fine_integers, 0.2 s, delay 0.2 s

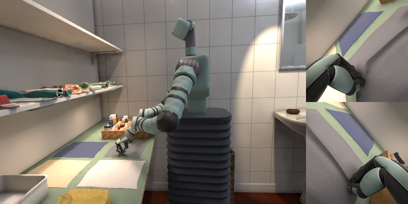R 414 37 13, 2 0 -100, 100 9 2, 0, tips 13 26 104, 17 38 104, 4 36 104. L 394 234 11, 2 0 -100, -100 -8 -2, 0, tips 10 -35 101, 17 -32 101, 4 -35 103. Base. Camera 14 1196 438, 19 -97 -14, -98 -19 -4
41442,3730,1327,21115,23025,188,0,1345,2567,10364,1722,3760,10369,368,3640,10428,39369,23378,1120,-23031,21218,-229,0,1044,-3463,10061,1674,-3219,10142,369,-3491,10270,0,0,0

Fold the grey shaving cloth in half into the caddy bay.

41372,3672,947,21114,23037,150,0,1654,5720,8944,1537,2039,9352,473,2694,9835,39381,23386,944,-23040,21216,-230,0,1650,-5733,8917,1375,-1829,9244,510,-2730,9819,0,-1,0
